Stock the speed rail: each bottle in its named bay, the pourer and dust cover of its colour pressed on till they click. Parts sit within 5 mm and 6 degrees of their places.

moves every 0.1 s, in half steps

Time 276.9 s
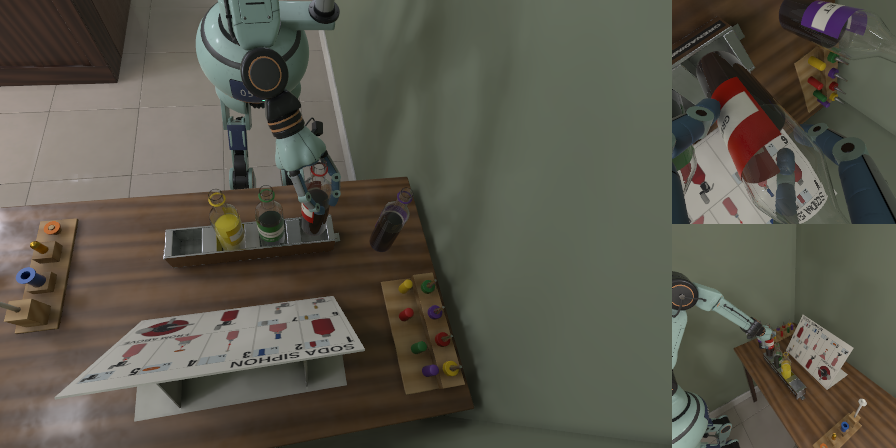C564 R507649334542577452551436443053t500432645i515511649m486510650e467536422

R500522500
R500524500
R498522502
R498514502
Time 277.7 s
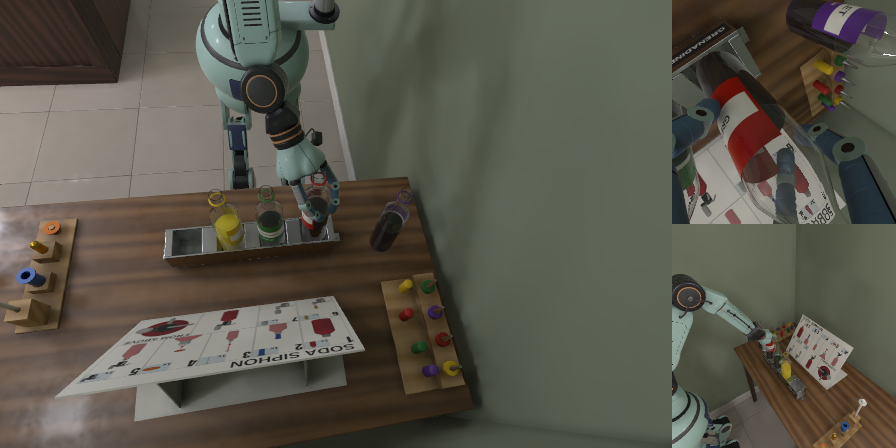C564 R507656334543576452551436443053t500432645i515511649m486510650e468539417

R498498502
R498506502
R500516502
R500530502
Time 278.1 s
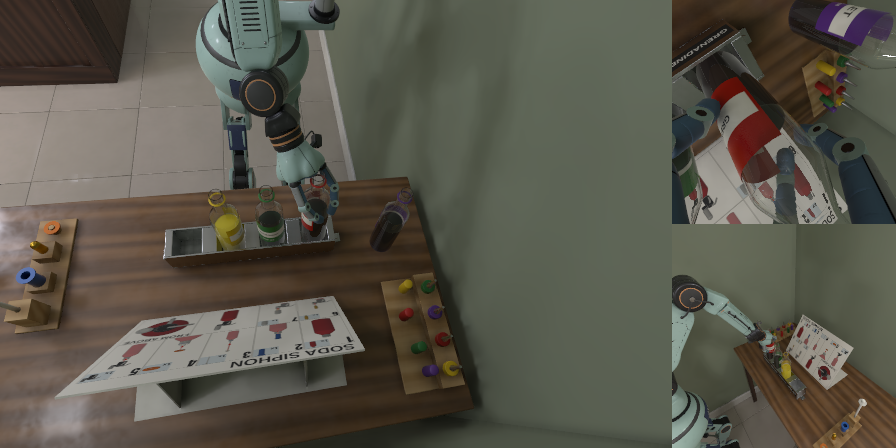C564 R507658334543576452551435443053t500432645i515511649m486510650e468540416

R500540502
R498538502
R498532502
R500524502
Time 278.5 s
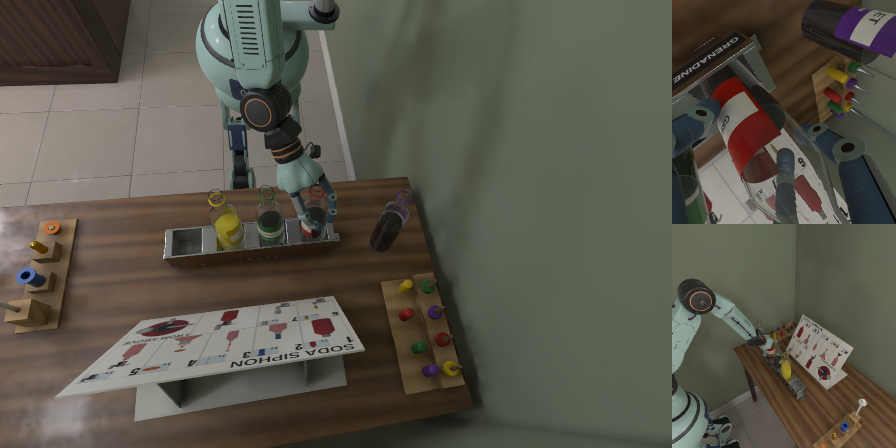C564 R507667334543576452551436443053t500432645i515510649m486510650e469545410

R500516502
hold
Ri465475471m534472469
hold
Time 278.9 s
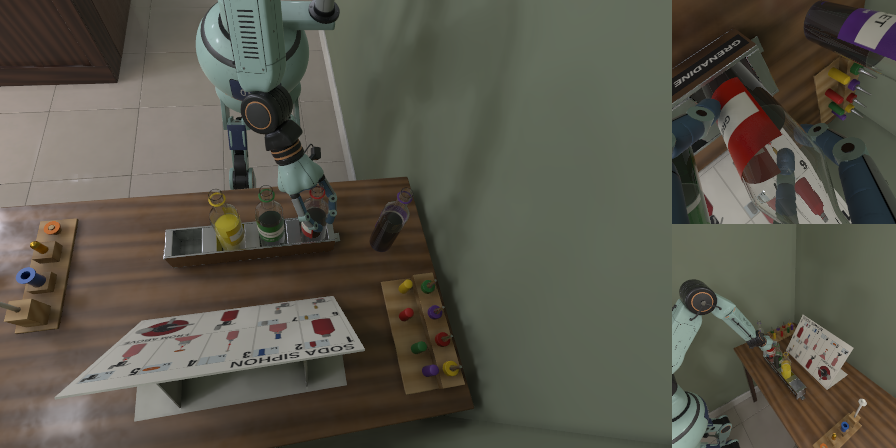C564 R507668334543576452551435443053t500432645i515511649m486510650e470546409

hold
Rt500491499i499499498m500498498
Rt500490499i507504500m493504500
Rt500489498i506504499m493504499
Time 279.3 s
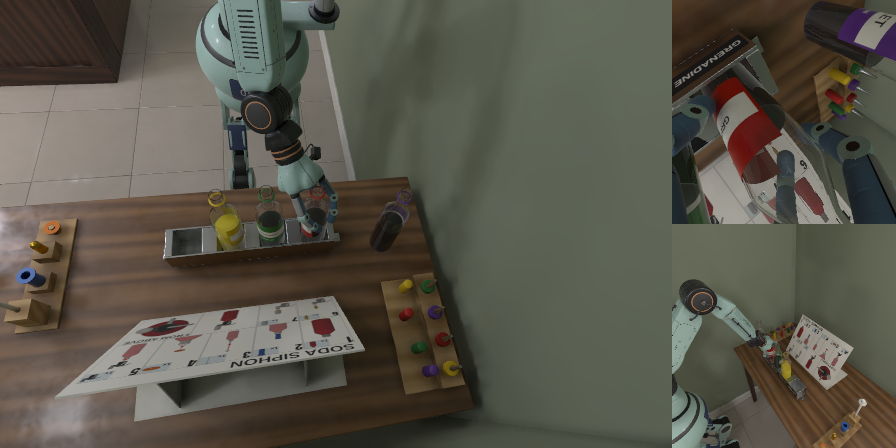C564 R507668334543576452551435443064t500424645i519513649m483512649e470546409

Rt500490498i506504499m493504499
R500504500500500500500i509505500m490506501
Rt500500502i509504500m490505500
Rt500505503i509504499m491504499
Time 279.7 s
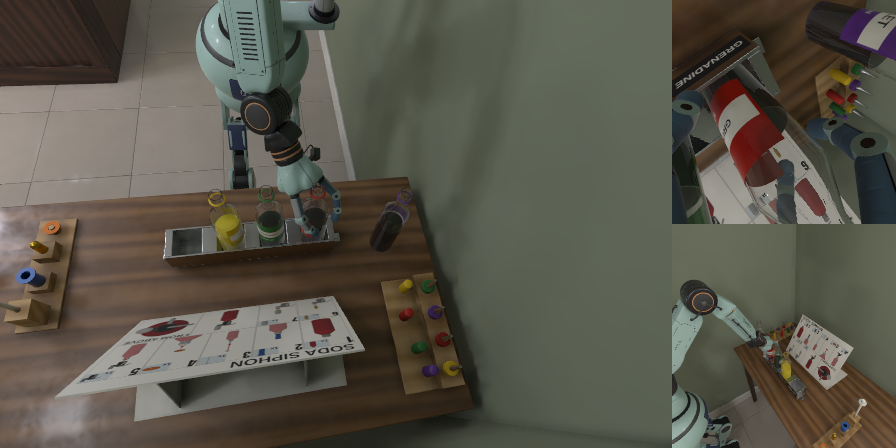C564 R507669334543576451551435443083t500418644i528518649m472518649e470546409

Rt500506502i509503498m492503498
Rt500504501i509504498m491504498
Rt500502501i507503499m492503499
hold
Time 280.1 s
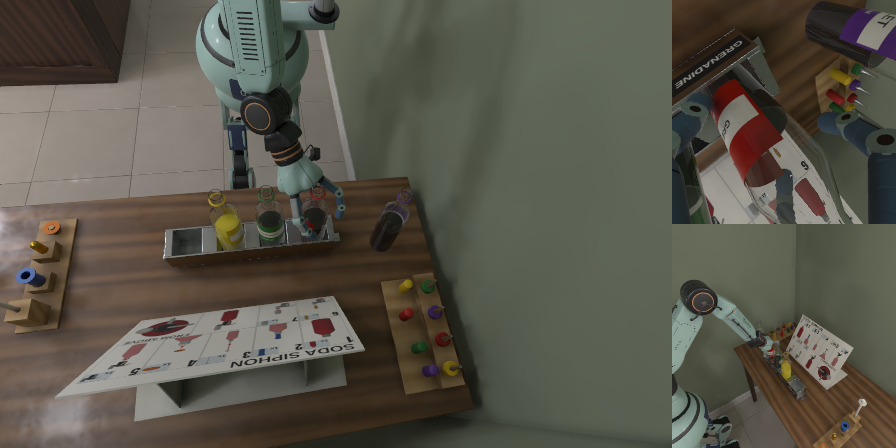C564 R507669334543576452551435443092t500423646i537521647m464521647e470546409

hold
R500492500t500501500
R500480500
R498460504
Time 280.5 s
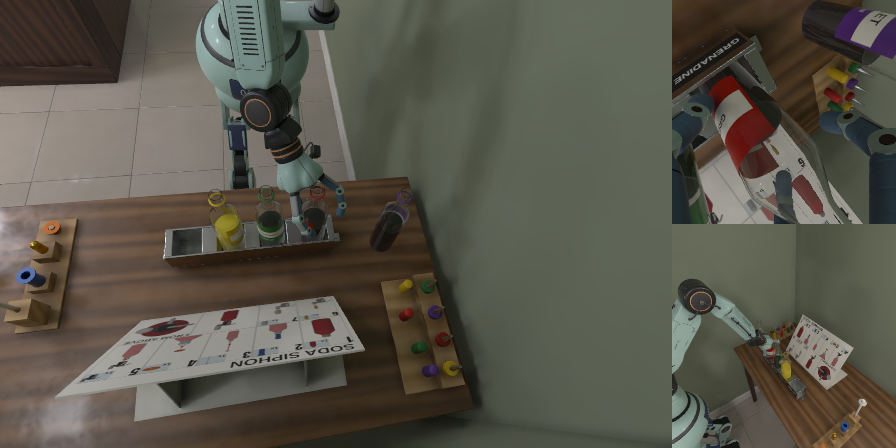C564 R507666334543576452551435443094t500424646i538522647m461522647e469545410

R494442506
R489430513
R483424519
R478420525
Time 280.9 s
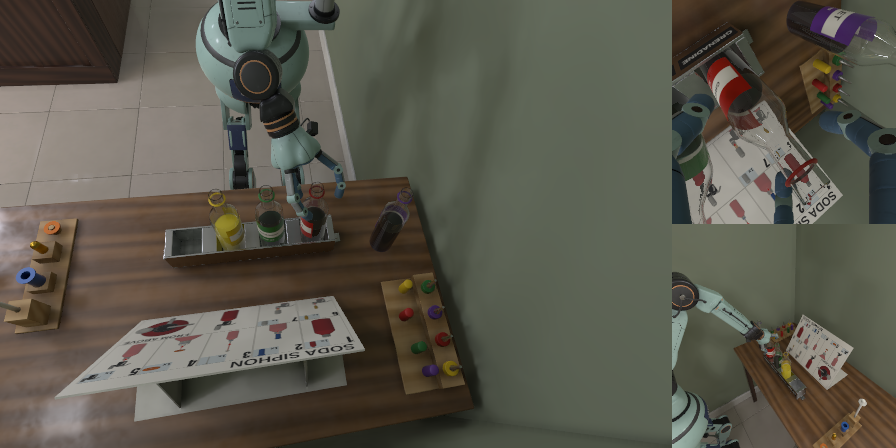C564 R504650337543576451551435443094t500424646i538522647m461522647e466537421

R476420530500498500500
R482434525500494500500
R493450518500490500500
R519468511500482500500
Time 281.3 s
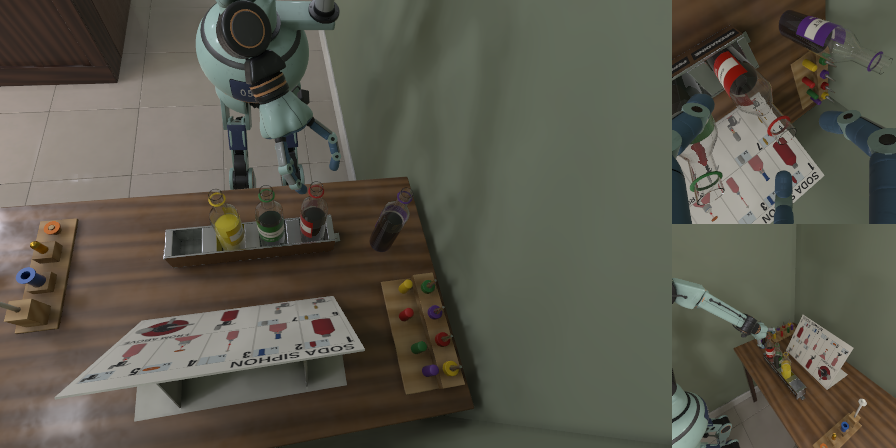C564 R501637342545576453553435445094t500424646i538522647m461522647e463529435

R547480507502474500500
R572492501502470500500
R590500496502468500500
R596508490502466500500
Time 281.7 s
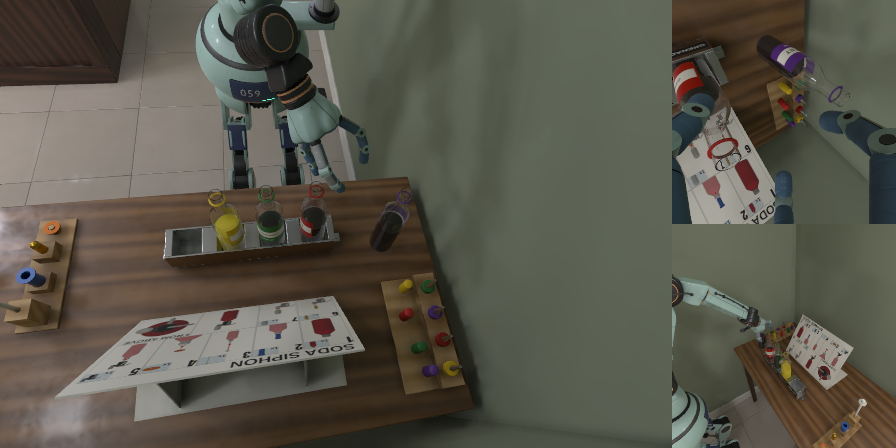C564 R515635343553577464564436457094t500424646i538522647m461522647e466531431

R593512486500466500500
R579514485500470500500
R561514486500476500500
R539510489500484500500
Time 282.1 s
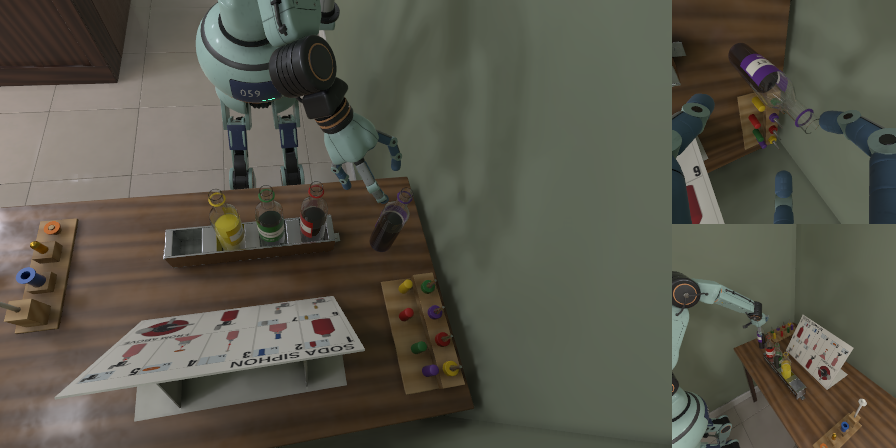C564 R534638340559578479573437473094t500424646i538522647m461522647e472538421

R522508495500490500500
R510504497
hold
hold
hold
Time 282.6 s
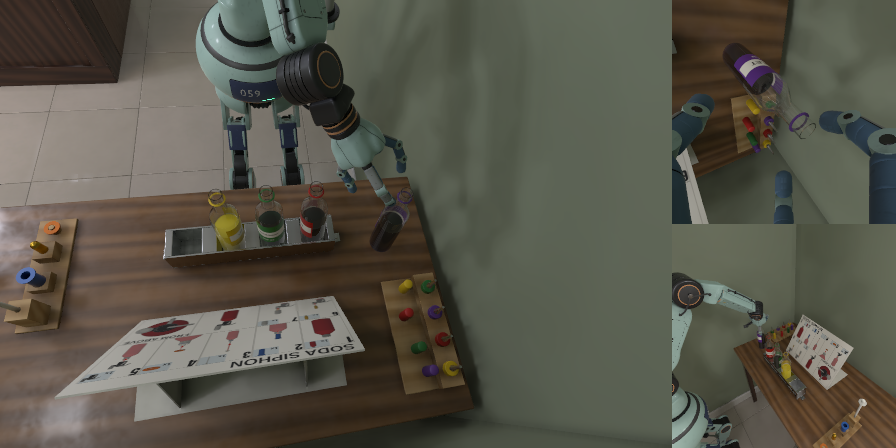C564 R536639340560577480573437475094t500424646i538522647m461522647e473540419

R502506500
R506516500
R514534499
R520548497
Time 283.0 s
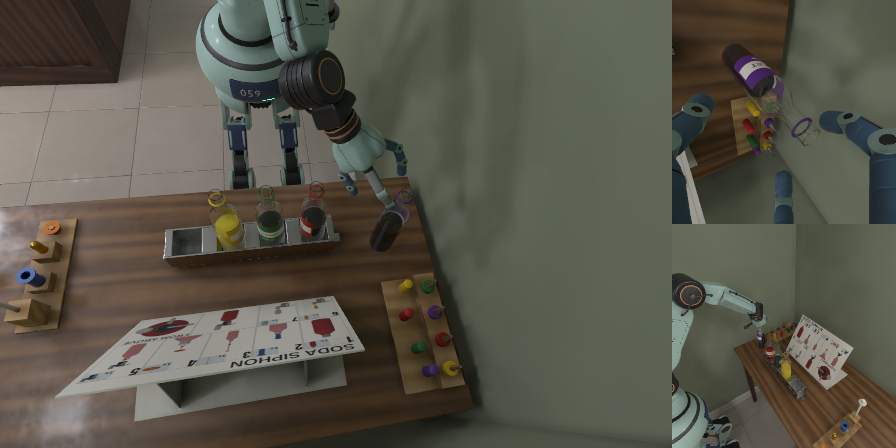C564 R538642340560577480573437475094t500424646i538522647m461522647e475541417

R526562496
R530570494
R530564494
R528552494
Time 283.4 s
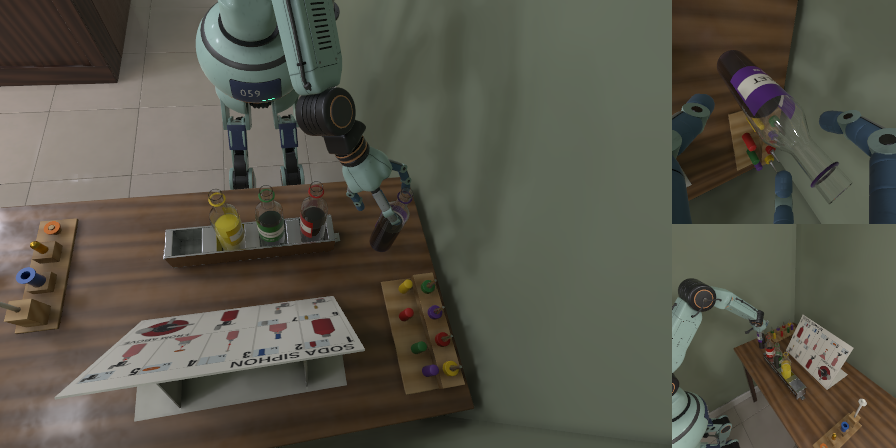C564 R544657338560578480574437475094t500424646i538522647m461522647e480549409

R524540494
R522534495
R522530495
R522528493
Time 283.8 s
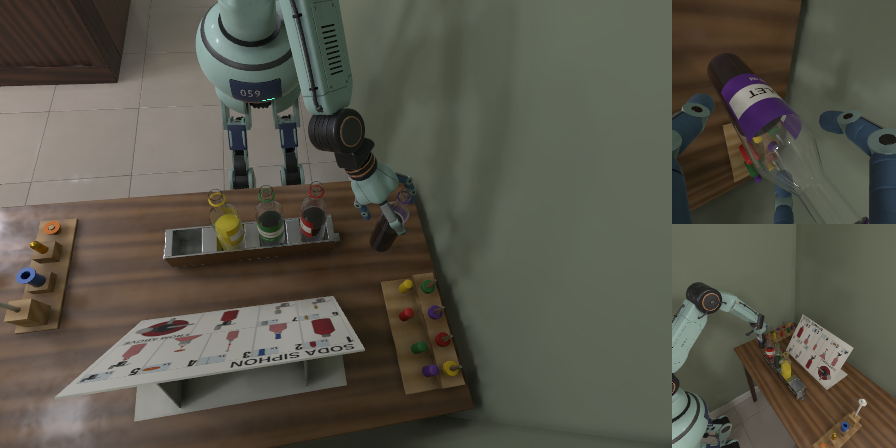C564 R549665337560577480573437475094t500424646i538522647m461522647e484554405

R518524493
R514516495
R506508498
R502502500
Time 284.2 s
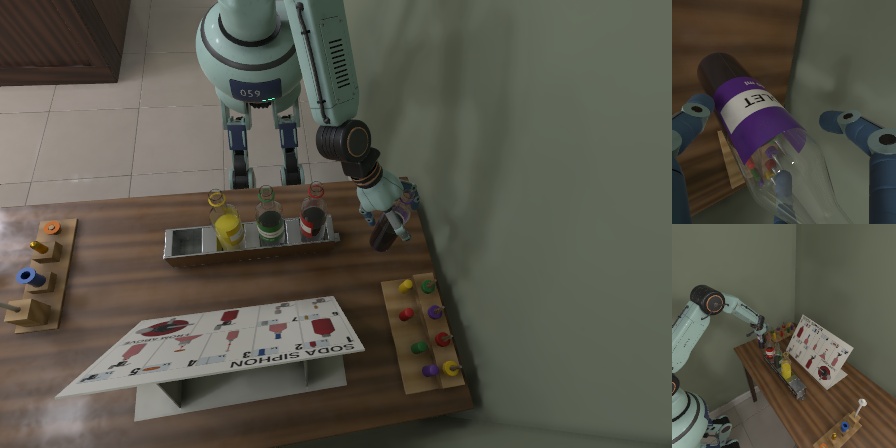C564 R552669336560577480573437475094t500424646i538522647m461522647e486558403

hold
hold
Rt500506501i496498500m505498500
Rt500507500i492496502m508496502
